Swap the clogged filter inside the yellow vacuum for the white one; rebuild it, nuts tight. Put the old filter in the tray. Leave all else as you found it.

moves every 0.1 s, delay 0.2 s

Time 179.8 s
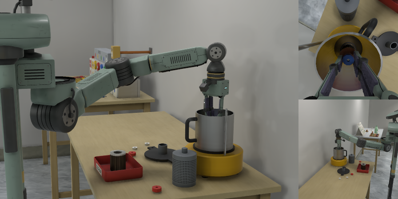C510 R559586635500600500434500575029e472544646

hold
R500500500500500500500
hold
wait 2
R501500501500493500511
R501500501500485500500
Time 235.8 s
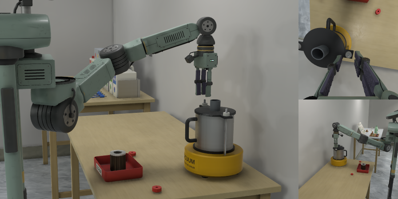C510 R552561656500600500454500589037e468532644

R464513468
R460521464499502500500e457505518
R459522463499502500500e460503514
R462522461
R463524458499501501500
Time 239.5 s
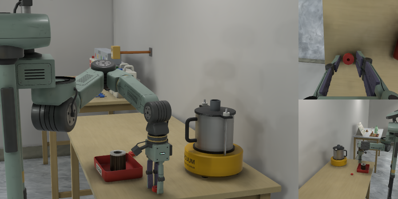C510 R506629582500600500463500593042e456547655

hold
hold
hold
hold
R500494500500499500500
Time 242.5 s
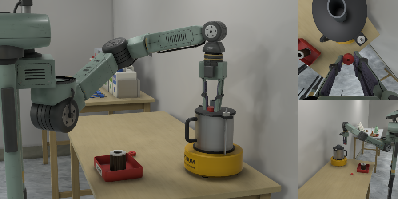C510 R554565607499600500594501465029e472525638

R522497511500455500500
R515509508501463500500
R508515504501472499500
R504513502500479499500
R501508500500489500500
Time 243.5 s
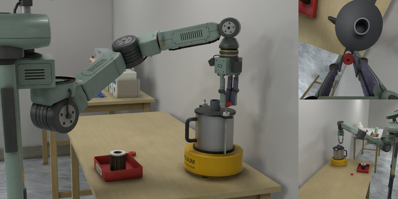C510 R566564614500600500579500562029e481524631

R499502500
R499503500
R500504500
R500505500
R500505501
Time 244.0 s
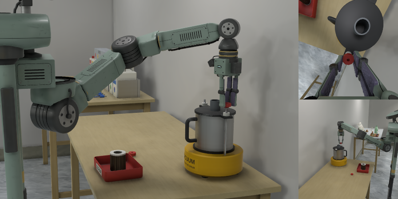C510 R566565614500600500579500562029e480524631

R500505501
R500505500
R500505500
R500505500
hold
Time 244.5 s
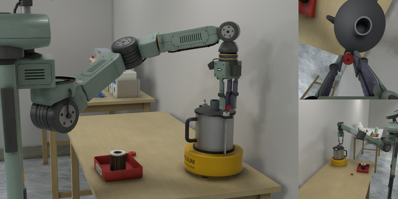C510 R566567614500600500579500562029e480526632

hold
R500502500500525500500
R500502500500550500500
R500502500500562500500
R500502500500564500500
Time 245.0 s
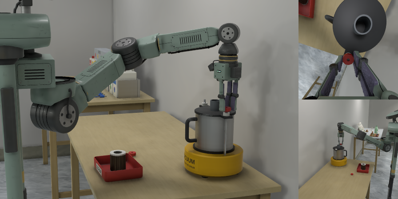C510 R566568614500600500585500552029e480526633

R500502500500564500500
R499502500500563500500
R499502500500564500500
R499502500500563500500
R499502500500564500500
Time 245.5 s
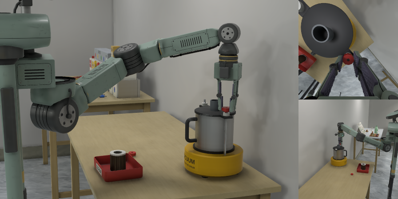C510 R566568614500600500585500447029e482531634

R499502500500565500500
R499502500500564501500
R499502501500564501500
R499502501500563500500
R499502501500563500500e499500501
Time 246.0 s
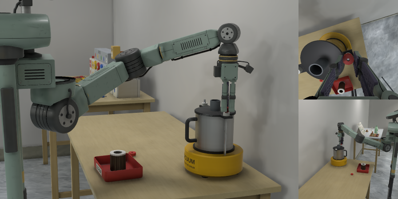C510 R566568614500600500489500401029e483535635

R499502501500563501500
R499502501500563501500
R499502501500564500500
R499502501500565500500e499497500
R500502501501565500500
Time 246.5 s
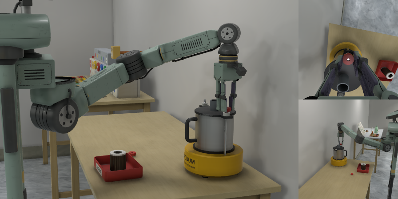C510 R566568614500600500406500465029e484537635

R500502501501563500500
R500502501500564500500
R500502501500559500500e500500501
R500502501501539500500
R500502501500515500500
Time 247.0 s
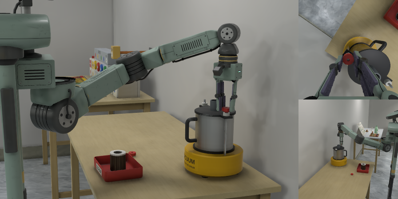C510 R566568614500600500428500569029e484538636

hold
hold
R500501501500495500511
R500501501500486500500
R500501501500467500500
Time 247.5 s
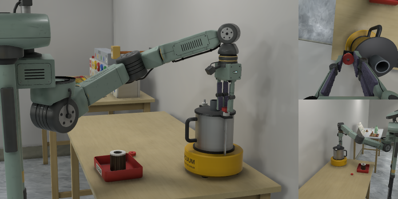C510 R566568614500600500456500590029e484537636

R500501501500450501500
R500501501500440501500
R500501501501437500500
R500499500501437500500
R500499499500438500500
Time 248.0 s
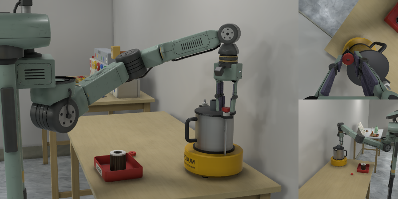C510 R566569614499600500412500547034e483535635

R500500500500438500500
R500500500500439499500
R500499500500438500500e495487496
R500499500500440500500
R500500500500438500500
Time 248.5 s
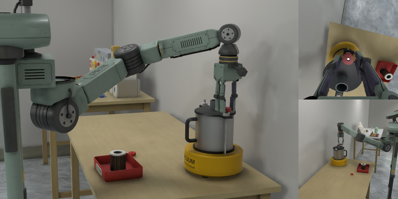C510 R566569614500600500425500434040e481530634

R500500500500438500500
R500500500500439500500e499498500
R500500500500440500500
R500501500500439500500e500501501
R500500500501438500500e499503501
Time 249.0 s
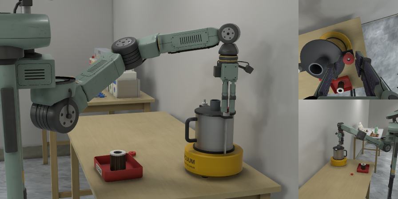C510 R566568614500600500513500401040e480526633

R500500500500438500500
R500500500500438500500e500501500
R500499500500438500500
R500500500500439500500e500500500
R500500500500438500500e501502501
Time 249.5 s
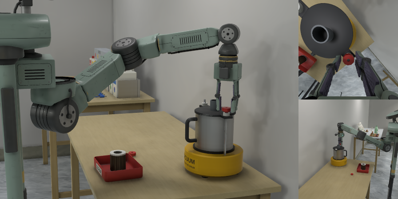C510 R566568614500600500594500466040e480526633

R500500500500442500484
R500500500500461500500
R500499500500485500500
R500500500500520500500
R500501500500547500500
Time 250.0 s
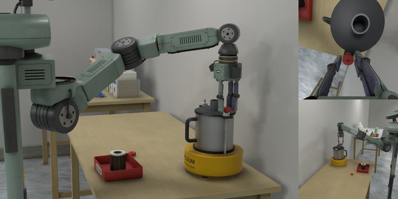C510 R566568614500600500581500558034e480525632

R500501500500560500500
R500501501500562500500
R500501501500564500500
R500501501500564500500
R500501500500563500500
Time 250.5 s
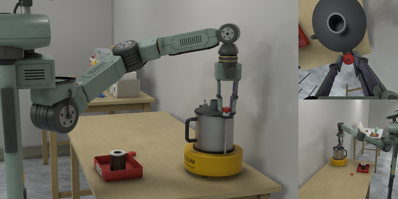C510 R566569614500600500599500490029e481529634

R500501500500563500500
R500501500500563500500
R500501500500563500500
R500501500500563500500
R500501500500563500500
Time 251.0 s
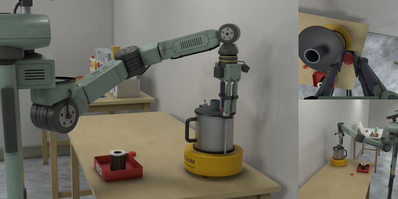C510 R566569614500600500533500406029e482534635

R500501500500562500500
R499501500500563500500
R499501500500563500500e501498500
R499501500500564500500
R499501500500563500500
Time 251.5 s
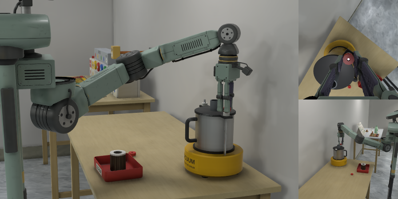C510 R566569614500600500430500428029e484537636

R499501500500563501500
R499501500500564500500e500495499
R499501500500563500500
R499501501501563500500
R499501501501559500500
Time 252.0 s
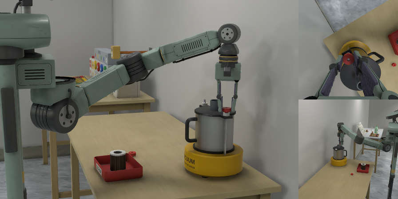C510 R567569614500600500405500532029e484537636

R499501501500540500500
hold
hold
hold
R500500500500500500500
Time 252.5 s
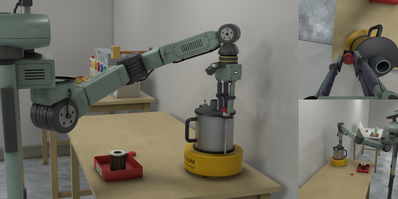C510 R566569614500600500457500590029e484538636

hold
hold
hold
R500500500500500500500
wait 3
R500500501500494500510
R499500501500485500500
R499500501500467500500
R500500500500450500500
R500500500500441500500
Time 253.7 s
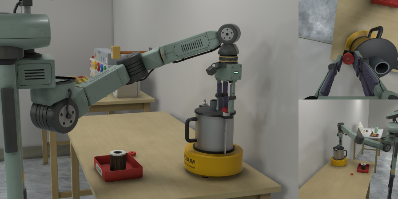C510 R566569614500600500448500585036e484538636

R500501500500439500500
R500500500500438500500
R500500500500439500500
R500500500500439500500
R500500501500439500500
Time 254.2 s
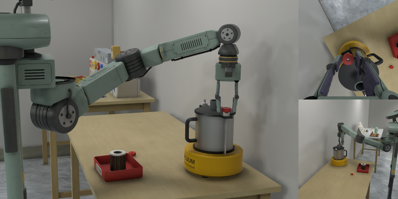C510 R566569614500600500400500503039e483535635

R500500500500439500500
R499500500500438500500
R500500500500439500500
R500500500500440499500
R500500500500438500500
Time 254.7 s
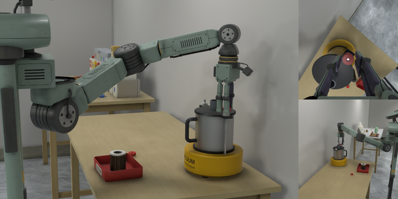C510 R566569614500600500460500408039e481530634

R500499500500439500500
R500500500500439500500e500498499
R500500500500440500500
R500501500500439500500e500501501
R500499500500439500500e501502501
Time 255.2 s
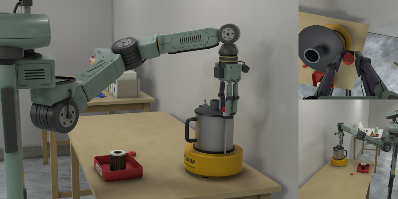C510 R566569614500600500554500416039e480526633

R500500500500439500500
R500500500500438500500e500499499
R500499500501438500500e500500500
R500501500500442500485
R500500500500461500500
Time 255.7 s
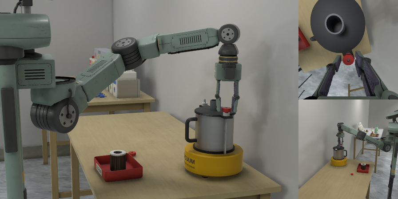C510 R566569614500600500600500508039e480526633

R500500500500485500500
R500500500500520500500
R500500500500547500500
R500500500500561500500
R500500499500563500500
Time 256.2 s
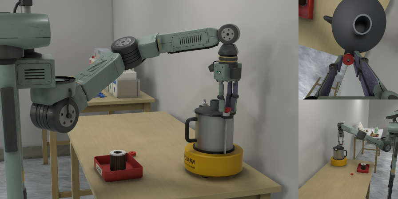C510 R566569614500600500586500551031e480526633

R500500499500563500500
R500500499500564500500
R499500499500564501500
R499500500500564501500
R499500500500564501500
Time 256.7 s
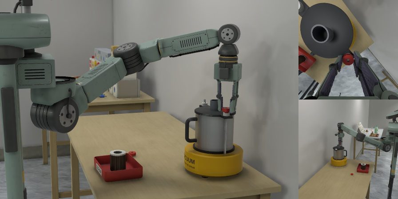C510 R567569614500600500585500448030e481531634

R499500500500562501500
R499500500500563501500
R499500500500563500500
R499500500499564500500
R499500501500562501500
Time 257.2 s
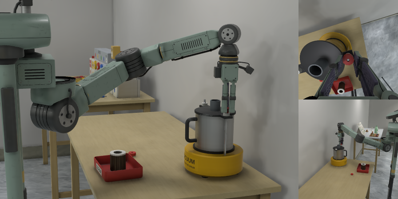C510 R567569614500600501490501401030e483535635

R499500501500564501500e500499499
R499500501500562501500
R499500501500562500500
R499500501500562500500
R500500501500563500500e499496499
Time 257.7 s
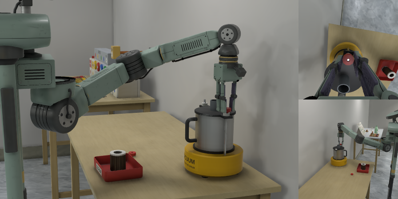C510 R566569614500600500406500467030e484537635

R500500501500564500500
R500500501500563500500
R500500501500559500500
R500500501500537500500
R500500501501515500500
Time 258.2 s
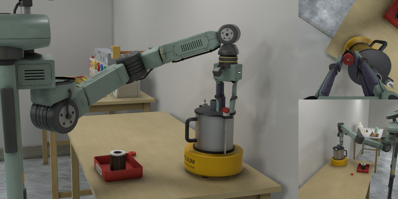C510 R566569614500600500429500570030e484538636

hold
hold
R500500501500494500510
R500500501500485500500
R500500500500467500500
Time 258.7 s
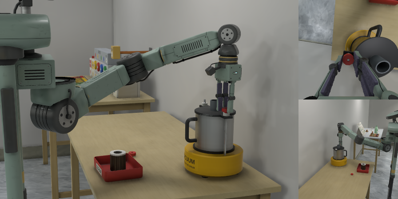C510 R566569614500600500456500590030e484539636

R500500499501450500500
R500500500501441500500
R500500500500439500500
R500500500500438500500
R500500500500438500500
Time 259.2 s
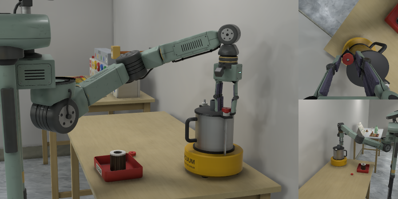C510 R566569614500600500411500546040e483537635

R500500500500438500500
R500500501500439500500
R500499500500438499500
R500500500500439500500
R500500500500439500500e496487496
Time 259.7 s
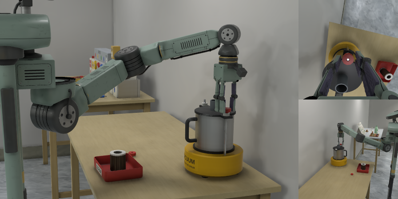C510 R566569614500600500425500434040e482532635

R501500500500439500500
R500500500501439500500
R500500500500440500500e499495499
R500500500500439500500e500500501
R500500500500438500500
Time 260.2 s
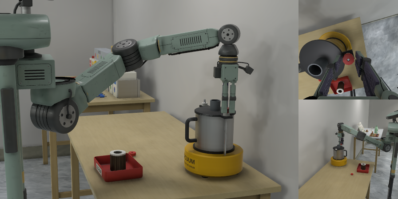C510 R566569614500600500513500401040e480527633

R500500500500439500500e500502500
R500499500500440500500
R500501500500439500500e500501501
R500499500501439500500e500501501
R500500500500438500500
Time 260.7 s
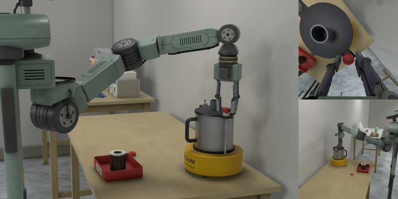C510 R566569614500600500594500465040e480527633

R500500500500443500460
R500500500500461500500
R500500499500482500500
R500500500500495500500
R500500500500499500500
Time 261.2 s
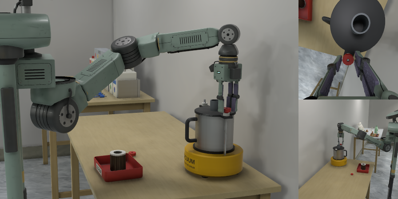C510 R566569614500600500582500558033e479525632

hold
hold
R500500500500524500500
R500500500500547500500
R500500500500558500500
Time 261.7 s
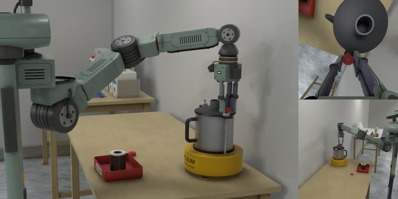C510 R566569614500600500580500560029e479525632

R500500500500559500500
R500500500500561500500
R500500500500561500500
R499500500500560500500
R499500500500560500500
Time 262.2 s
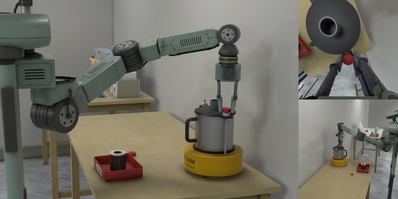C510 R566569614500600500596500472029e481529634

R499500500500560500500
R499500500500560500500
R499500500500560501500
R499500500500561501500
R499500500500560501500
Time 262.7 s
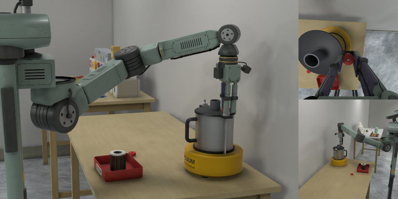C510 R567569614500600500523500403029e482533635

R499500501500560500500
R499500501500560500500
R499500501500560500500e500500500
R499500501500560501500
R499500501500559501500
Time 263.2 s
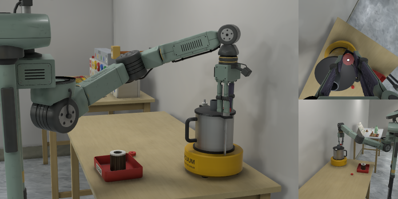C510 R566569614500600500419500442029e483537636

R500500501500561500500
R500500501500559500500e500500500
R500500501500560500500e498493499
R500500501500556500500
R500500501500536500500
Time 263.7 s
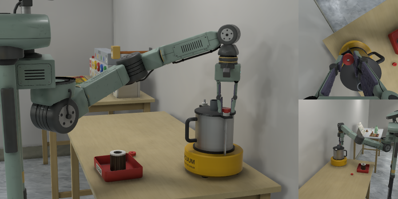C510 R566569614500600500405500532029e484538636

hold
hold
hold
R500500501500500500515
hold
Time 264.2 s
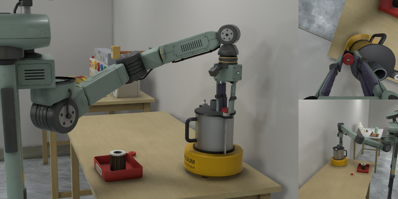C510 R566569614500600500436500577029e484537636

hold
hold
hold
hold
hold
